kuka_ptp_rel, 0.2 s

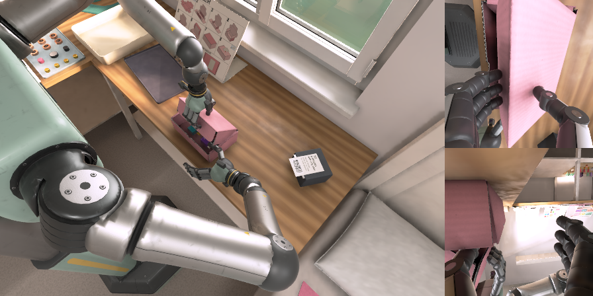R joints 60 56 -113 93 -3 50 -53, 401 -113 860, -12 96 -24, -99 -13 -3, 110, tips 0 -65 145, 23 63 147, 0 63 147, -23 63 147. L joints 103 4 -117 95 -63 8 -1, 495 -21 934, 5 -1 -100, 100 -2 5, 45, tips 0 30 144, 23 -33 147, 0 -32 147, -23 -31 146. Torso joints 784. Base. Camera 148 -462 1696, 36 33 -87, 72 -69 3

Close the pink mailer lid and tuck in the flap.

R: PTP_REL {A1 2.11, A2 1.23, A3 -0.35, A4 0.58, A5 -2.30, A6 1.76, A7 0.87}
R: GRIP(110.1)
L: PTP_REL {A1 0.03, A2 -0.01, A3 0.05, A4 0.15, A5 -0.04, A6 -0.08, A7 0.15}
L: GRIP(29.1)
